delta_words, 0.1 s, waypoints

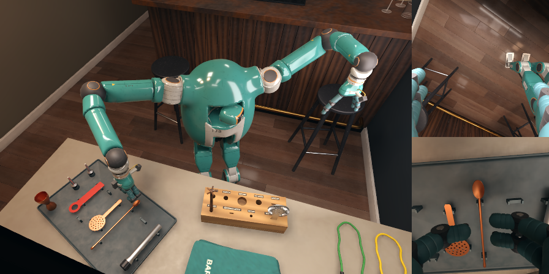R -328 920 480, -5 100 -8, 79 -1 -61, 20, tips 0 -19 129, 12 17 130, -12 18 130. L 581 739 797, 0 100 0, -98 0 -19, 126, tips 0 75 145, 12 -74 147, -12 -74 147. Base. Camera 1048, -1 76 65, 100 1 0

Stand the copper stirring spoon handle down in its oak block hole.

R down 1 near 1 tipaway 0 open 1t500499500i500500500m500500500 L near 1 tipaway 0 B500500500
